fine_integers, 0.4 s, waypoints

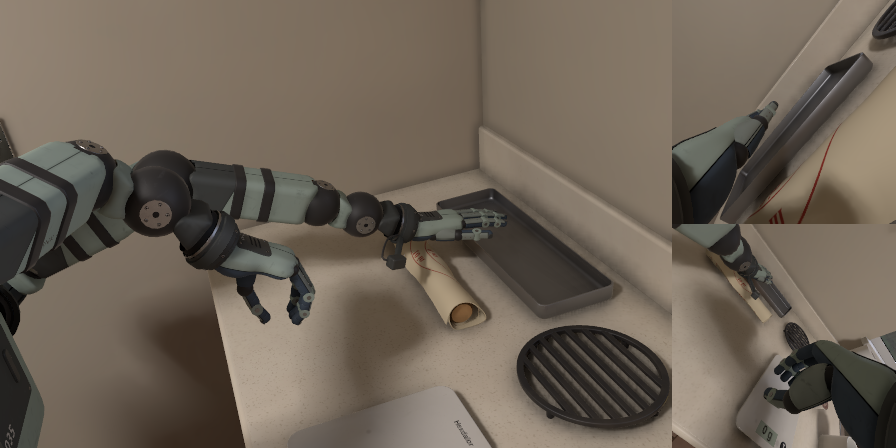R 461 -30 172, 0 0 -100, 100 1 0, 20, tips 13 23 104, 18 55 105, 3 55 105, -10 56 102. L 787 187 25, 43 -1 -90, -90 -1 -43, 25, tips 47 -87 62, 23 -121 81, 4 -129 86, -15 -122 82. Base. Camera 437 -642 609, 15 86 -48, 96 -24 -13
46070,-3025,17151,-22114,-22310,42,1986,1276,2276,10420,1754,5518,10535,335,5526,10503,-1048,5612,10212,78724,18739,2538,-19881,19734,-4545,2471,4660,-8739,6247,2253,-12063,8120,382,-12879,8596,-1486,-12153,8221,0,0,0

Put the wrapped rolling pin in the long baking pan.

46081,-3020,17136,-22115,-22311,43,2022,1285,2276,10411,1762,5582,10500,332,5519,10506,-1007,5564,10163,74425,18576,6837,-20405,21586,-2786,2494,4658,-8774,6257,2250,-11991,8195,373,-12874,8602,-1495,-12209,8174,10,-3,-4
